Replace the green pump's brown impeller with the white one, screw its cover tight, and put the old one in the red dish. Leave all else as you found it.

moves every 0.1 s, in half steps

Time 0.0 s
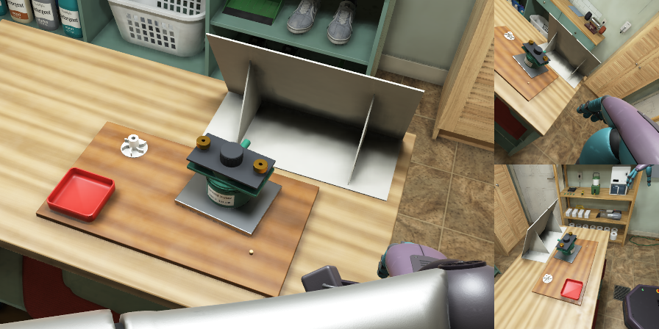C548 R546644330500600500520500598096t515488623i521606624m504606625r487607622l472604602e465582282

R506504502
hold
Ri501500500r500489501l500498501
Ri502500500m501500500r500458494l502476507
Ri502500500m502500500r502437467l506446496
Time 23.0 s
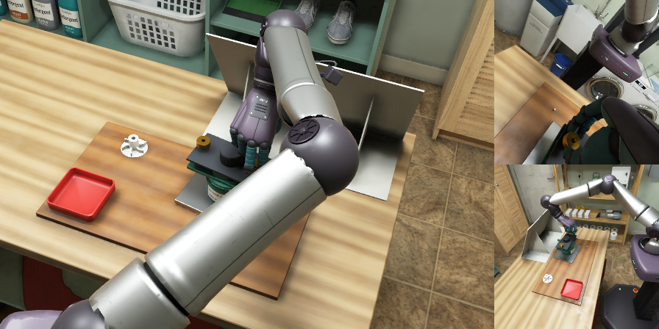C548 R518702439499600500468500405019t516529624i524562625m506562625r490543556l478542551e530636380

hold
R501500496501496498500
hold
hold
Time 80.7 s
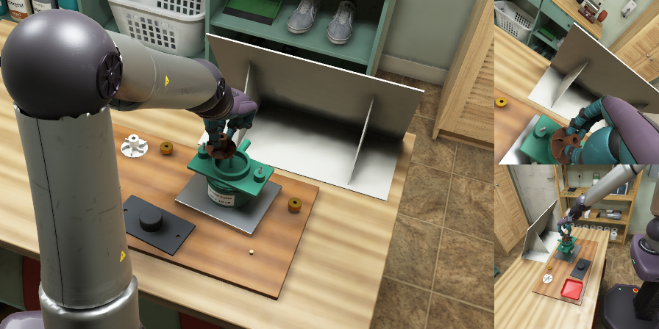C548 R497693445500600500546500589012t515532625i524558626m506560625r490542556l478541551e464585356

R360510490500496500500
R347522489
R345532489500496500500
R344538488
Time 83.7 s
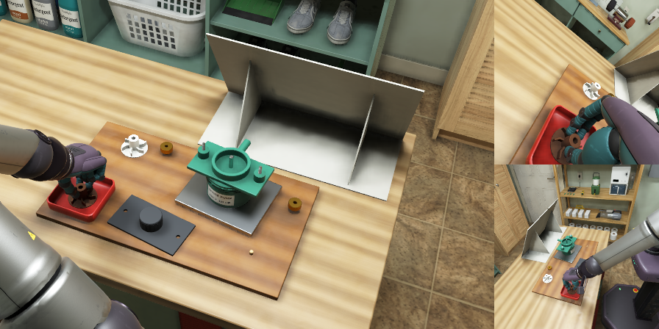C548 R433727441500600501541499591015t515530625i525559626m506561625r490542556l478541551e410608359

R503496497500500500500t500497500i500504500m500504500
R501480496t500491500i501513500m500511500r500499502l500499501
R504460501498498499500i499512499l501497503
R512446516t500496499i499507499m500505500r500499506l500499505
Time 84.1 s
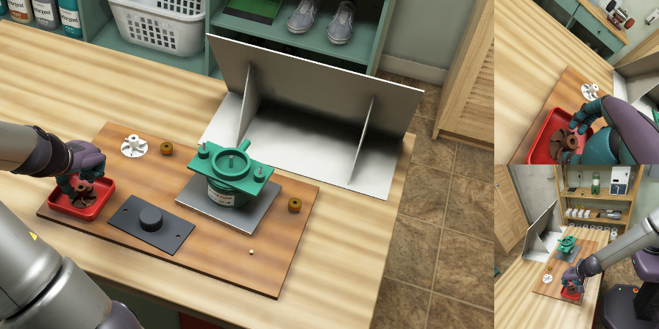C548 R433723441500600500541500591034t514522625i524570625m506571625r490541558l479539553e412606358

R525442536t500498500i499503500m501502500r500499504l500499504
R542450566l500499503
R554462590r500500502l501500502
R564478605t501500500l501500502
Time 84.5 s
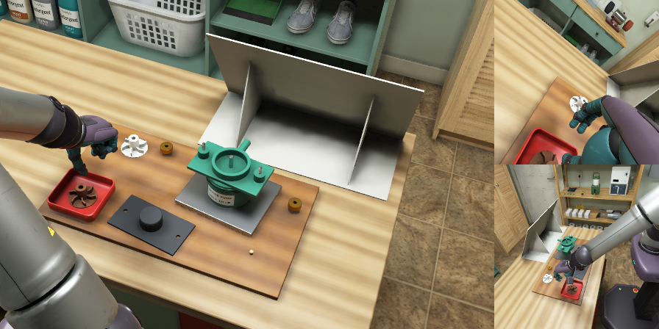C548 R439716452500600499541500591037t514521625i524572626m507572625r491540563l479539557e420601362

R569490612r500500502
R571504611r500500502l500500502
R568516608
R557532588r500500502
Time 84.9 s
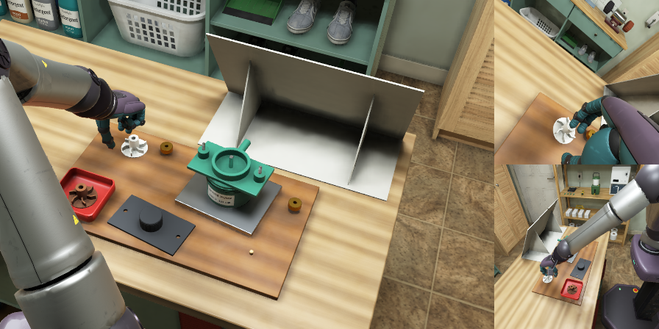C548 R450717470501600499541501591036t515521625i524572626m507572625r491540565l479539559e430604378

R545540564
R527532537
hold
hold
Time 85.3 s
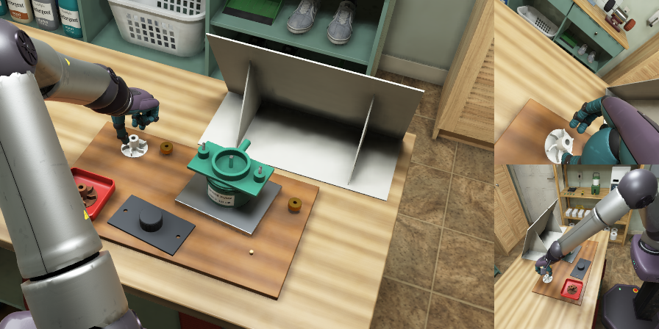C548 R454722476500600499541501591036t515521625i524572626m507572625r491540566l479539560e434609386

hold
hold
R500510500502502501500
R500518500t500506500i500494500m500495500
R500526500
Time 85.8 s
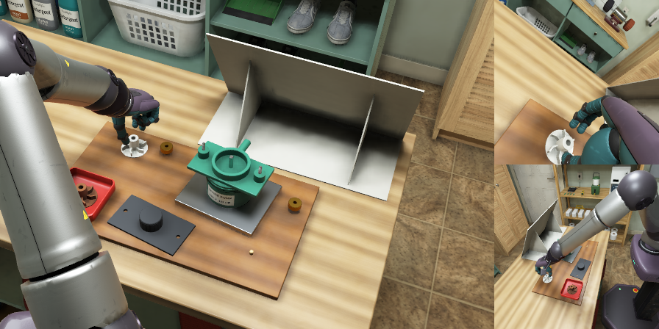C548 R454723477500600500541500591034t515522625i524571626m507571625r491540566l479539560e433610387

R501526498502500501500t500505500i500494500m500495500
R501520498t500505500i500494500m500495500
R501516498t500505500i500494500m500495500
Rt500505500i500494500m500495500
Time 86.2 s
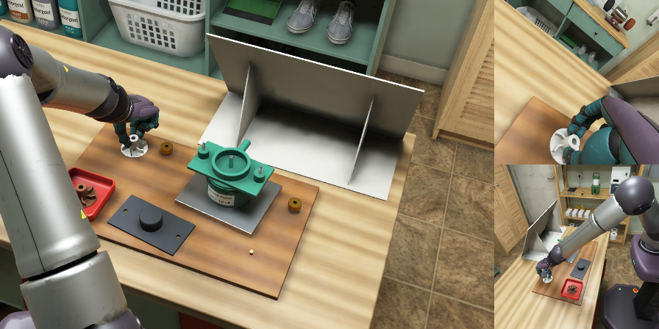C548 R454727477500600501541499591019t515529625i524562626m507564625r491540566l479539560e432613389

Rt500505500i500494500m500495500
Rt499500500i500494500m499500500
Rt500502499i500497499m500499499
Rt500509497i499497498m500496498r499500499l500501499
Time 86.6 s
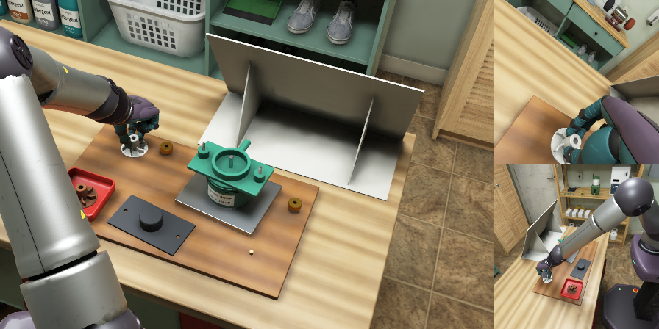C548 R454727477500600501541499591015t515530625i524557626m506562625r491540566l479539560e432613389

Rt501515496i498495498m500493498r500500497l501500497
Rr500500497l501500497
Ri499494498r500500497l501500497
R503492497r500500497l501500497
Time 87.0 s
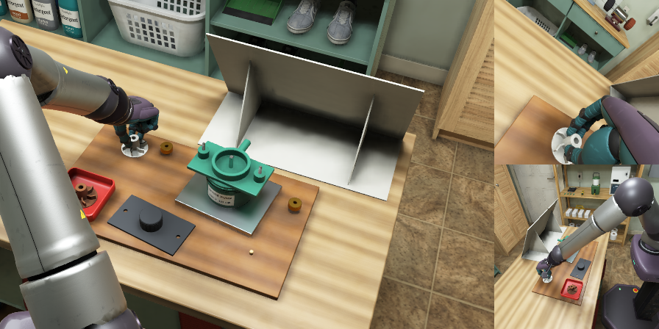C548 R454728477500600501541499591013t515532624i524558626m506562626r490540563l479539556e432613389

R502480499m500493497r500500497
R505458495498500501500r500500497l500500498
R510432492498502501500
R526410482m499493497r500501497l500501498
